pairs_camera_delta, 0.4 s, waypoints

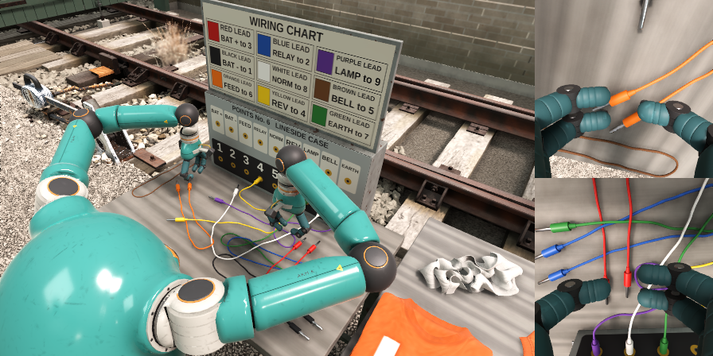R 55 144 1006, 0 79 61, -79 -38 49, 21, tips 0 -20 129, 12 19 131, -12 19 131. L -252 -9 1280, -3 78 62, -38 57 -73, 21, tips 0 20 129, 12 -19 130, -12 -18 131. Base. Camera 1705, 1 -79 -62

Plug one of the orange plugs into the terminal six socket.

R: position x=+0 y=+0 z=+0 grip=-1 thumb thumb_x=+0 thumb_y=+0 thumb_z=+0 index index_x=+0 index_y=+0 index_z=+0 middle middle_x=+0 middle_y=+0 middle_z=-1 | L: position x=-18 y=+6 z=+10 rotation rx=-0.8 ry=+27.5 rz=+20.7 grip=+1 thumb thumb_x=+0 thumb_y=+0 thumb_z=+0 index index_x=+0 index_y=+0 index_z=+0 middle middle_x=+0 middle_y=+0 middle_z=+0 | base forward=+0 left=+0 turn_left=+0.0
